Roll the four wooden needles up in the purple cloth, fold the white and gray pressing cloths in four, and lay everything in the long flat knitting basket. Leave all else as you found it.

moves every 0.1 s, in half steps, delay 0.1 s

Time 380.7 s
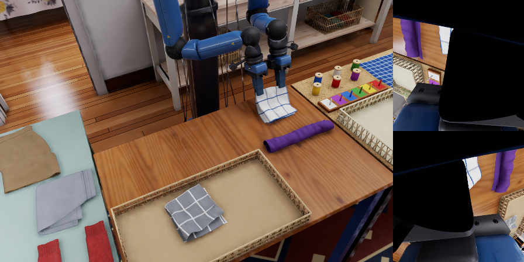C544 R548694501516594471537467413005e467663542 L572694511513595470463533587004e559661603

R509470474496500499500 L509470474494500498500
R510470470494500498500 L510470470495500496500
R511470468494500498500 L509470467495500496500
R509470467494500498500 L509472467494500498500
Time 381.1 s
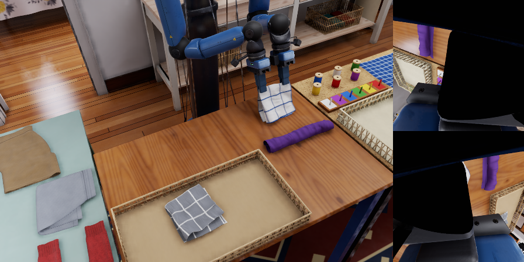C544 R550687496518593468537464414005e471662540 L574687506515593467463536586004e559662597

R511470466494500498500 L511470466494500498500
R512470464492500497500 L510468463494500498500
R513466462492500497500 L510468463492500497500
R511466461492500497500 L511466461492500497500
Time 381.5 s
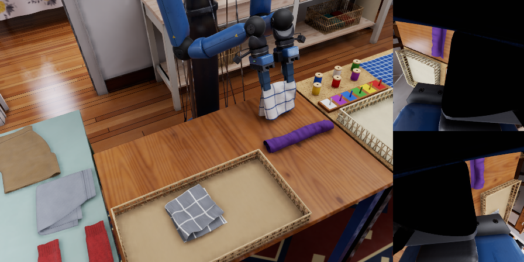C544 R552680488520591463536458416005e476661537 L576680499516591462464541584004e560663589

R512466459492500497500 L512464459492500497500
R514464458492500497500 L512464457494500495500
R513462455492500497500 L512464454494500495500
R513464452492500497500 L513464452492500497500
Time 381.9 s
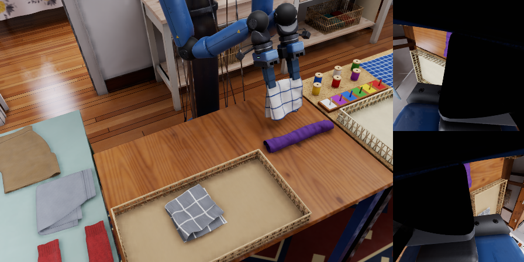C544 R554671479522588458535453419005e482660533 L578671490519588457465547581004e561663579

R513466455492500497500 L513466455492500497500
R509480472 L509480472
R504496491
hold
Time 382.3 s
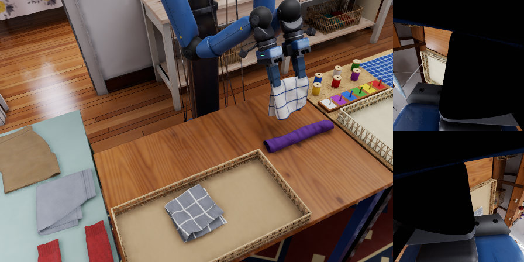C544 R556666473523587456534450420005e485659530 L580666484520587454466550580004e562662573

hold
hold
hold
hold
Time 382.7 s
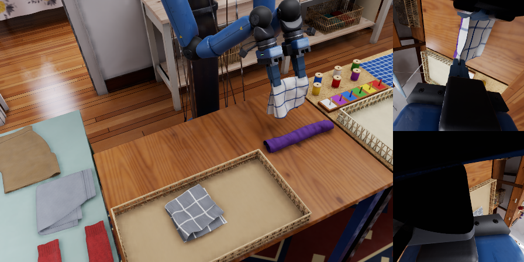C544 R556666474523586455534450421005e485659530 L580666484520587454466550580004e562662573

hold
hold
hold
hold
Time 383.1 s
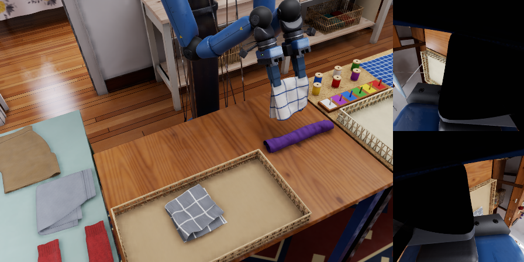C544 R556666474523587455534450421005e485659530 L580666484520587454466550580004e562662573

hold
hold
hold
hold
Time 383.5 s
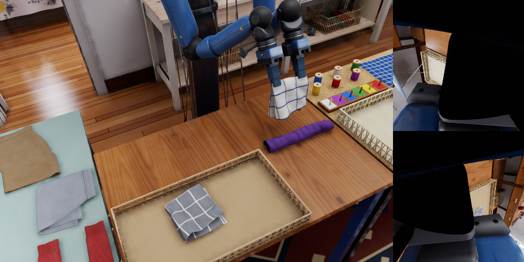C544 R556666474523587455534450421005e485659530 L580666484520587454466550580004e562662573

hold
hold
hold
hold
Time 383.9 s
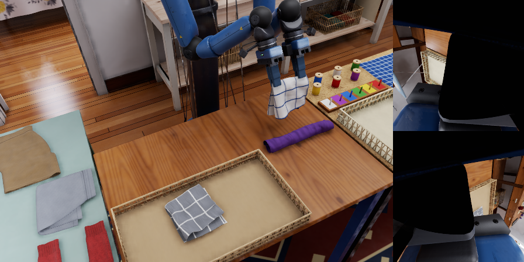C544 R556666474523587455534450421005e485659530 L580666484520587454466550580004e562662573

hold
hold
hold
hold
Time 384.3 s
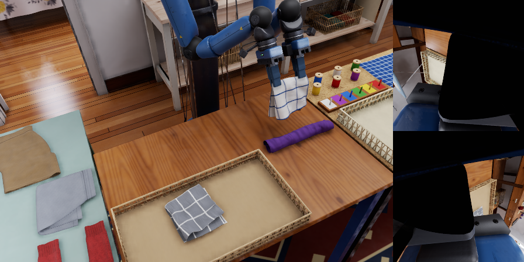C544 R556666474523587455534450421005e485659530 L580666484520587454466550580004e562662573

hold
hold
B502495500
B506484500
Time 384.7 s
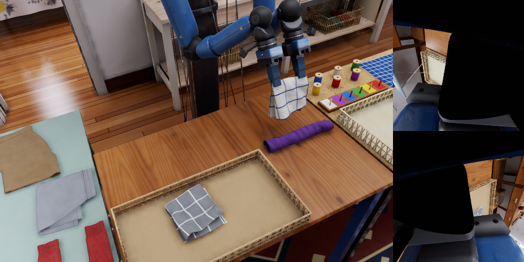C544 R556666473523586455534450421005e485659530 L580666484520587454466550580004e561662572

B511471500
R493504490501500498500 B515460499
B518451499
B520446499
